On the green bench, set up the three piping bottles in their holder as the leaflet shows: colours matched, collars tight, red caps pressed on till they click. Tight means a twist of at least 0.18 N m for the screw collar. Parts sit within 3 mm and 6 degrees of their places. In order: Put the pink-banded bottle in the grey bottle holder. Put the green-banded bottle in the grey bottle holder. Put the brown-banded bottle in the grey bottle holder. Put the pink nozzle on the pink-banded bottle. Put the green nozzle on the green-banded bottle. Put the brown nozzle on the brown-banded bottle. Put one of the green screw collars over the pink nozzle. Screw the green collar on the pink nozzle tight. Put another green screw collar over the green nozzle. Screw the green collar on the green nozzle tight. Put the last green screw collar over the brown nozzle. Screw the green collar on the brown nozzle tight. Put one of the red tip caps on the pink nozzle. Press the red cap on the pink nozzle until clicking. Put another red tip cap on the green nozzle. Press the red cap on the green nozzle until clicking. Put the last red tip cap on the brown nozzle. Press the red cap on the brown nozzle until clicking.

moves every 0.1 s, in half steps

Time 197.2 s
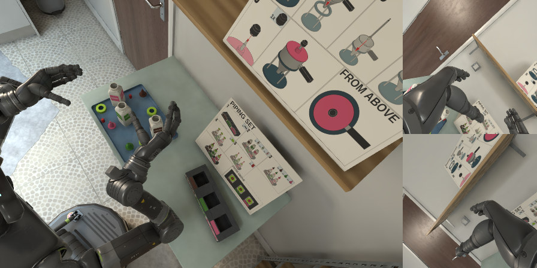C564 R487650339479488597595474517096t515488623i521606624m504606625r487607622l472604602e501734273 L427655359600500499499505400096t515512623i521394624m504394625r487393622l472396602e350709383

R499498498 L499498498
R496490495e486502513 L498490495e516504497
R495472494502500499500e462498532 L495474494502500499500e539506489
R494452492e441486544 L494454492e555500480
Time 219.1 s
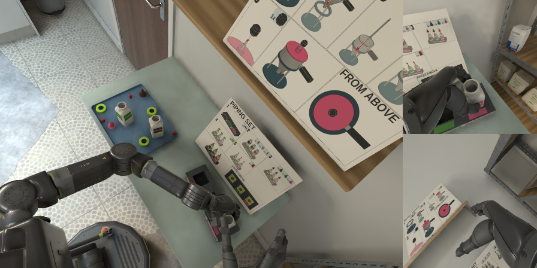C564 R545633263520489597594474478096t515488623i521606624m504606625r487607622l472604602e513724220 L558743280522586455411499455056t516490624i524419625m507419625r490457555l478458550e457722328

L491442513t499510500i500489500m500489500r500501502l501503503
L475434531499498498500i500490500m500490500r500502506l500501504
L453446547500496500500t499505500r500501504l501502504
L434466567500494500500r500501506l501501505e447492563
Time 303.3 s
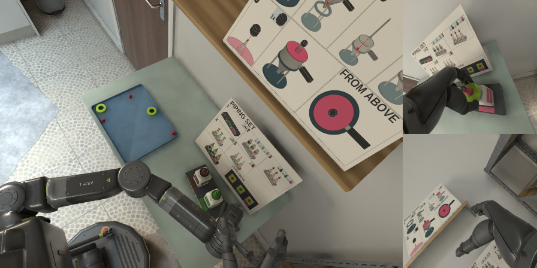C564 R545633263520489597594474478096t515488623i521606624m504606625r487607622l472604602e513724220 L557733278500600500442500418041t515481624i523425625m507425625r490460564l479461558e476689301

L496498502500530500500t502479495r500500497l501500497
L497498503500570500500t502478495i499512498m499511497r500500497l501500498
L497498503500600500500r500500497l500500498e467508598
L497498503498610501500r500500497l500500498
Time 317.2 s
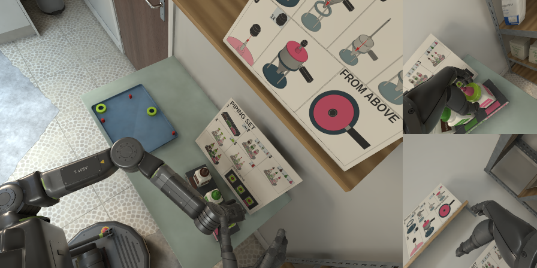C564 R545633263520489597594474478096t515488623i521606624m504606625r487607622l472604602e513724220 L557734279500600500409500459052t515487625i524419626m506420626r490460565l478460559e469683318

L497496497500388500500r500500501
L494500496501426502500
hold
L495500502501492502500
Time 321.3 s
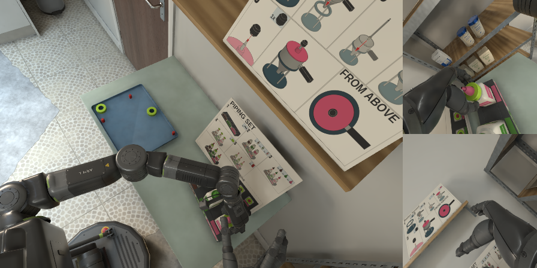C564 R545633263520489597594474478096t515488623i521606624m504606625r487607622l472604602e513724220 L558734279500600501440499580050t515486624i525421626m507421626r490458557l478458551e471692315

L496498500499446498500t500502500r500501504l501503504
L496498500498434501500i499499500r500501507l500501503
L497498499498420501500i499500500l501502503e478462534
L497496499499412498500r500500504l501502503
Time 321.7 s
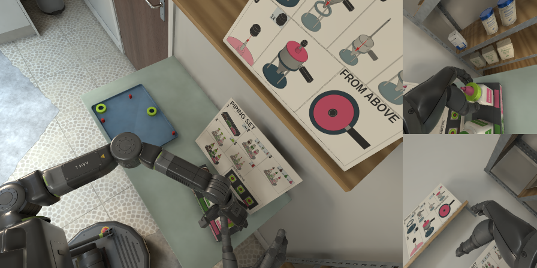C564 R545633263520489597594474478096t515488623i521606624m504606625r487607622l472604602e513724220 L558734279499600500411499545053t515487624i524419626m507419626r490459564l479461556e467688324

L497496497499410498500r500500502l501501503
L497496497500410500500r500500502e507478481
L497498497500400500500e520498462
L499498498500390500500l500500501
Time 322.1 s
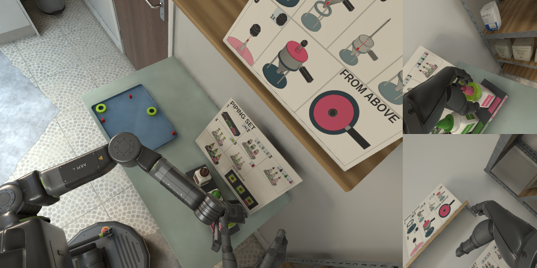C564 R545633263520489597594474478096t515488623i521606624m504606625r487607622l472604602e513724220 L557734279500600500401500484053t515487624i524419626m507419626r490459566l479462558e467682321

L499498498499380498500e539508417
L499496498500380500500l500499501e544530397
L495498498500412500500
L495500498501456502500
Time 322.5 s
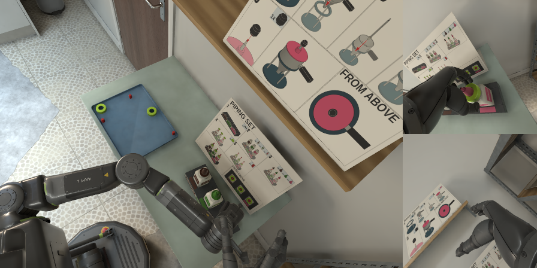C564 R545633262520488597594474478096t515488623i521606624m504606625r487607622l472604602e513724220 L558734278501600500432500426053t515487624i524419626m507419626r490459566l479461559e474685306

hold
hold
hold
Lt500496500i500504500m500505500
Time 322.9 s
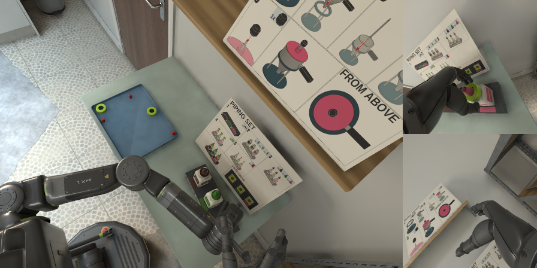C564 R545633263520489597594474478096t515488623i521606624m504606625r487607622l472604602e513724220 L557734279500600500434500425053t515487624i524419626m507419626r490459566l479461559e474686304

Lt500495500i500505500
Lt500495500i500505500m500506500
Lt500496500i500506500m500506500
Lt500500499i500506500m500506500
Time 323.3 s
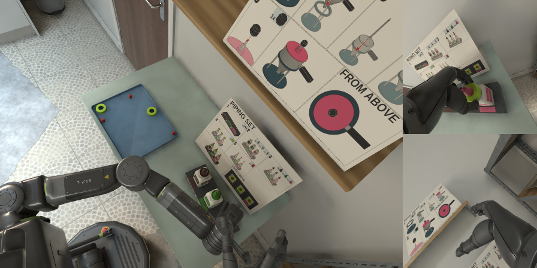C564 R545633263520489597594474478096t515488623i521606624m504606625r487607622l472604602e513724220 L557734278500600500434500425043t515483625i524425626m507425626r490459566l479461559e474686304

Lt500498499i500502499m500502499
Lt501488498i500504499m500504498r500500498l500500499
Lt502479496i499506498m499507497r500500497l500500497
L496498502500516500500t502477495i499509498m499509497
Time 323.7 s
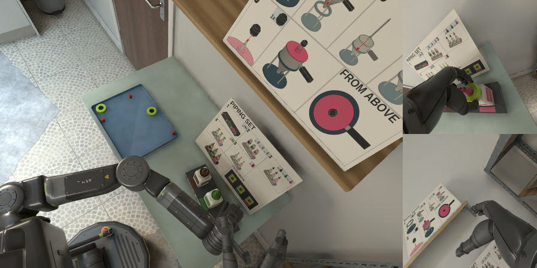C564 R545633263520489597594474478096t515488623i521606624m504606625r487607622l472604602e513724220 L557734278500600500433500425040t515481624i524426625m506426625r490459564l479461557e474686304

L496498502500558500500i499511498m500511497r500500497l501499497
L497498503500598500500t501479496m500511497r500500497
L497498503498620501500l501499498
L496498502498620501500r500500497l500500498e466522575
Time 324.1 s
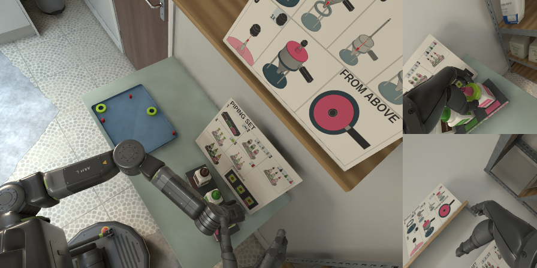C564 R545633263520489597594474478096t515488623i521606624m504606625r487607622l472604602e513724220 L557734279499600501402499478040t516481624i524426625m506426625r490459561l479460555e470688318

L498498501497612499500e475516551
L498498501499600498500r499500497l500500498
L498496501499570498500
L498496501497536499500
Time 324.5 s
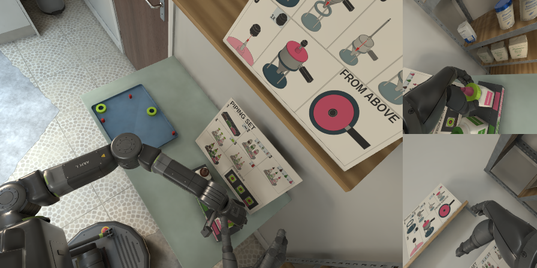C564 R545633263520489597594474478096t515488623i521606624m504606625r487607622l472604602e513724220 L557734279500600501406500535040t516481624i524426625m506426625r490460558l479460552e466691324

Lr500499498l500499499
hold
L497498499
Lt500479495r500498499l500499499
hold
L497498499
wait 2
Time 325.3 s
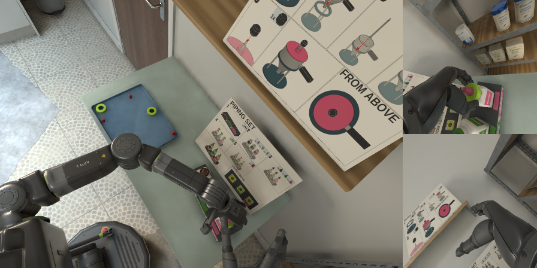C564 R545633263520489597594474478096t515488623i521606624m504606625r487607622l472604602e513724220 L558734279500600500407500537040t516481624i524426625m506426625r490457556l478458551e466692324

L497498499500528500500
L497498499500550500500
L497498499499544498500
hold
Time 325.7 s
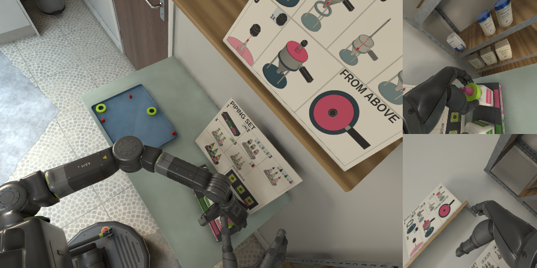C564 R545633263520489597594474478096t515488623i521606624m504606625r487607622l472604602e513724220 L558734279500600500417500556040t517481624i524426625m506427625r490457556l478458551e467695323

hold
L497498497500502500500t497479495m501510497
hold
hold
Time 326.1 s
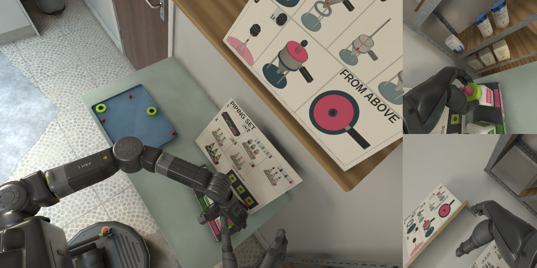C564 R545633263520489597594474478096t515488623i521606624m504606625r487607622l472604602e513724220 L558734279500600500419500558040t517481624i524426625m506427625r490457556l478458551e467695322

L497498499
L497498499500508500500
L497498499500518500500
L497498499500522500500
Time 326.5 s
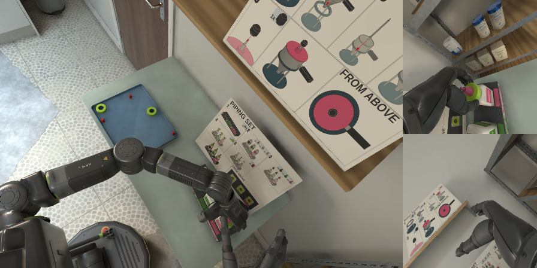C564 R545633263520489597594474478096t515488623i521606624m504606625r487607622l472604602e513724220 L558734279500600500423500563040t517481624i524426625m506427625r490457556l478458551e468695322

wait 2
Lt495479495
hold
L497498497500506500500
L497498497500524500500
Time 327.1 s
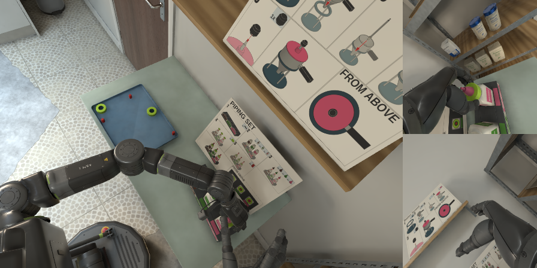C564 R545633263520489597594474478096t515488623i521606624m504606625r487607622l472604602e513724220 L558734279500600500425500566040t517481624i524426625m506427625r490457556l478458551e468695320

L497498497500540500500
L497498499499534498500
Lt493479495m501509498
L495498498
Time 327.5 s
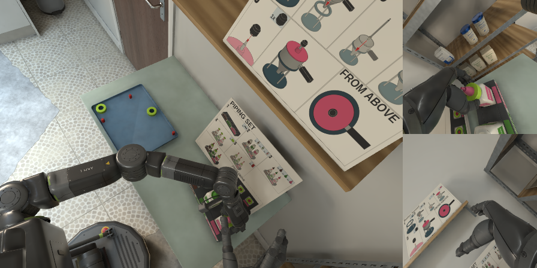C564 R545633263520489597594474478096t515488623i521606624m504606625r487607622l472604602e513724220 L558734279500600500438500578040t519481624i524426625m506427625r490457556l478458551e470696316

Lt490479495
hold
Lt495489498i500506499m501505499
L496498500500504500500t501500500i500500501m500501500
Lt500501500i500499500m500499500
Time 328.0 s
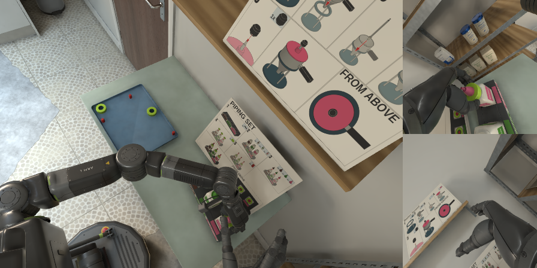C564 R545633263520489597594474478096t515488623i521606624m504606625r487607622l472604602e513724220 L558734279500600500438500578041t520482624i524425626m506427626r490457556l478458551e470696316

Lt499501500i500498500m500498500
L497482499t499501500m500497500
L498452501t499502500i500497500m500497500
L498420501500494500500t498508500i500492500m500491500r500501504l501502502e502450495
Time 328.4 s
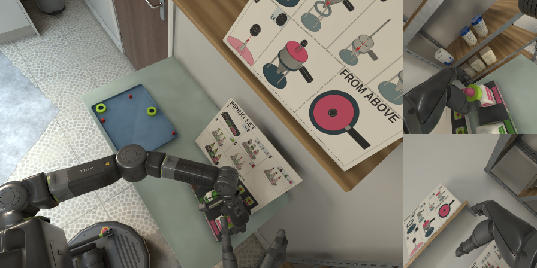C564 R545633263520489597594474478096t515488623i521606624m504606625r487607622l472604602e513724220 L558731278500600500439500579046t520484624i524423626m506424626r490457556l478458551e471694316

L496402502500482500500t497508500i500492500m500491500l500501502
L493398508500470500500t497505500r500503504l500501504
L486402517500462500500t497502500r500501505l500501503
L476422535500460500500r500501505l501502504
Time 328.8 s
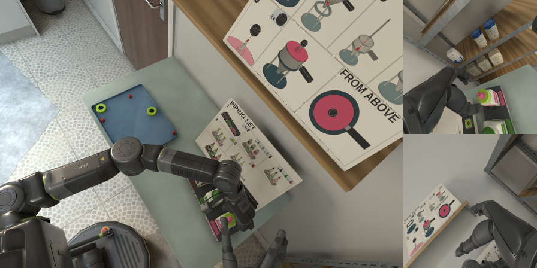C564 R545633263520488597594474478096t515488623i521606624m504606625r487607622l472604602e513724220 L557713280500600500427500568061t516492624i524416626m506415626r490460561l478460555e469683318

L465446553500460500500t499500500m501500500r500500504l501502503
L454474569500460500500l501501504e449482578
L449496578500458500500r500500502l500500502e442490581
L446514579500458500500e439496578
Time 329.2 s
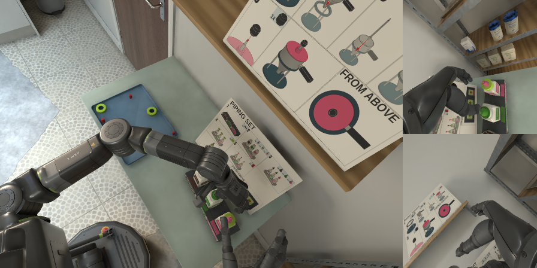C564 R545633263520489597594474478096t515488623i521606624m504606625r487607622l472604602e513724220 L549706292500600500411500545061t515492624i524415626m507415626r490460565l479461559e459679332

L448522578500458500500l500500501
L448526578500458500500
L449524578500458500500
L447524577501458502500
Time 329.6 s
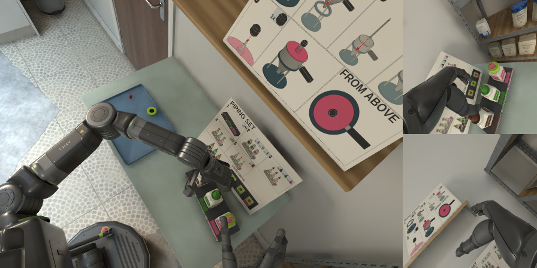C564 R545633263520489597594474478096t515488623i521606624m504606625r487607622l472604602e513724220 L539711307501600500402501519061t515492624i524415626m507415626r490460566l479461560e447680346

L448524578499456503500
L448524578500458500500e441500540
L449524578500458500500
L448524578500458500500
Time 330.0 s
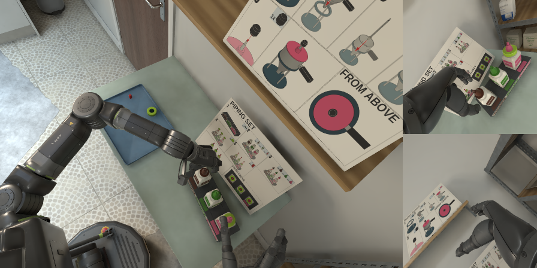C564 R545633263520489597594474478096t515488623i521606624m504606625r487607622l472604602e513724220 L529716323500600500401500490061t515492624i524415626m507415626r490460566l479461560e434681354

L449524576501458502500
L448526578501456502500
L449524576501458502500
L449524578500458500500
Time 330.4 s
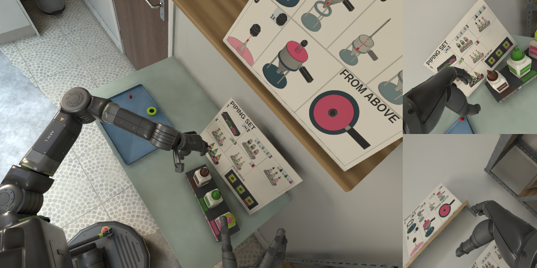C564 R545633263520489597594474478096t515488623i521606624m504606625r487607622l472604602e513724220 L519721338500600500408500462061t515492624i524415626m507415626r490460566l479461560e424683359

L449522576500458500500e455506516
L449524578500458500500e454504514
L449524578501456502500
L449524578503456501500
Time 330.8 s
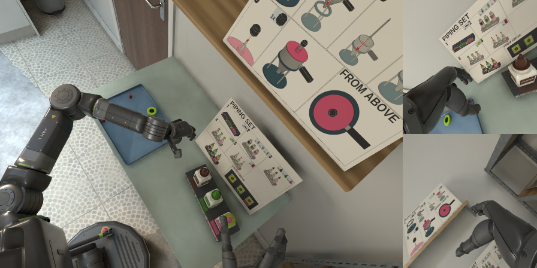C564 R545633263520489597594474478096t515488623i521606624m504606625r487607622l472604602e513724220 L510726353500600499422500437061t515492624i524415626m507415626r490460566l479461560e415685362

L449524576503458501500
L449524576500458500500
L449522576500458500500
L449522578500456500500
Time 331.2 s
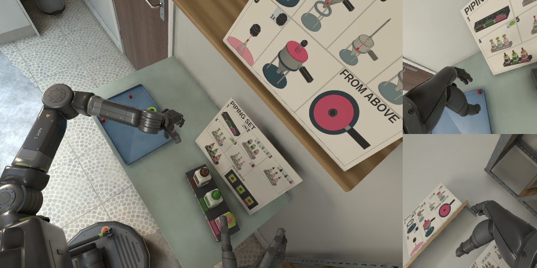C564 R545633263520489597594474478096t515488623i521606624m504606625r487607622l472604602e513724220 L500731368500600500443500418061t515492624i524415626m507415626r490460566l479461560e407688364

L449524578501456502500e471506504
L449524578501458502500e479502503
L449522578503458501500
L449522576502458499500
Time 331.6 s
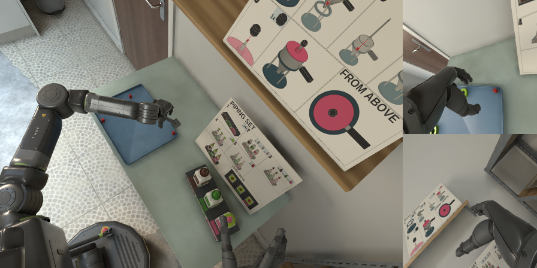C564 R545633263520489597594474478096t515488623i521606624m504606625r487607622l472604602e513724220 L490737384500600500469500405061t515492624i524415626m507415626r490460566l479461560e403689364

L449524576500458500500
L450526575500458500500
L450530575501456502500
L452538570503458501500
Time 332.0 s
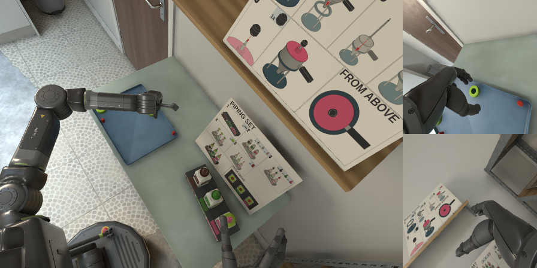C564 R545633263520489597594474478096t515488623i521606624m504606625r487607622l472604602e513724220 L480742399500600499497499400061t515492624i524415626m507415626r490460566l479461560e400691364

L458550563502458499500e511512500
L467558548502462499500
L480560529500468500500
L490546511501478502500
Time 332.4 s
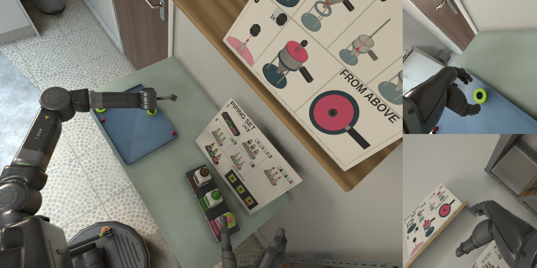C564 R545633263520489597594474478096t515488623i521606624m504606625r487607622l472604602e513724220 L474753409500600500522500403061t515492624i524415626m507415626r490460566l479461560e403694364

L496524502
hold
hold
hold
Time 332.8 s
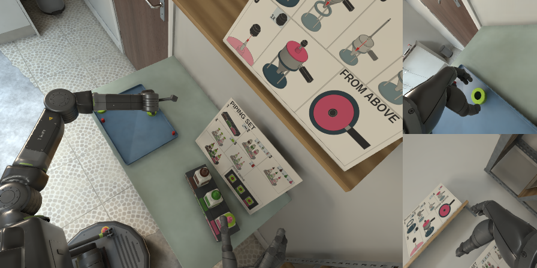C564 R545633263520489597594474478096t515488623i521606624m504606625r487607622l472604602e513724220 L473757410499600500527500404061t515492624i524415626m507415626r490460566l479461560e404696364

hold
hold
L503496497
L503494497
hold
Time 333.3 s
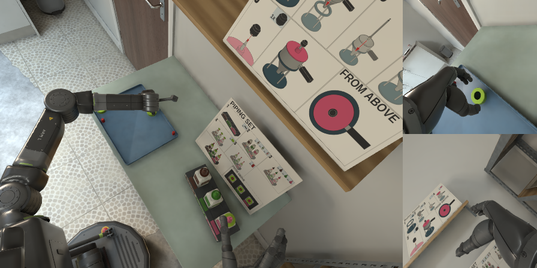C564 R545633263520489597594474478096t515488623i521606624m504606625r487607622l472604602e513724220 L474756410499600500527500404061t515492624i524415626m507415626r490460566l479461560e405696364

hold
hold
L498518496
L498538496
L498550496
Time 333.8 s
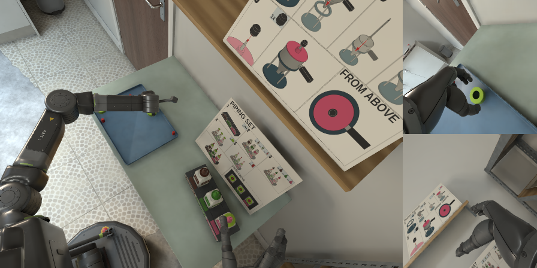C564 R545633263520489597594474478096t515488623i521606624m504606625r487607622l472604602e513724220 L473760409499600500527500404061t515492624i524415626m507415626r490460566l479461560e405697364

L500542496
L498526496
hold
hold
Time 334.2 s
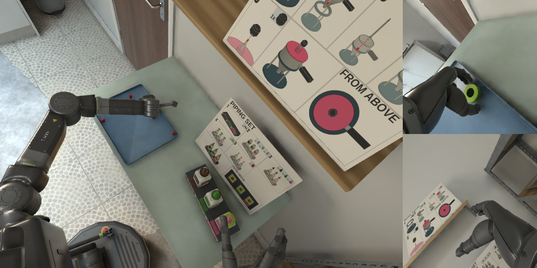C564 R545633263520489597594474478096t515488623i521606624m504606625r487607622l472604602e513724220 L474766409499600500527500404061t515492624i524415626m507415626r490460566l479461560e406700364

L499498498
L499498498
hold
hold
Lt500495500i500505500m500505500
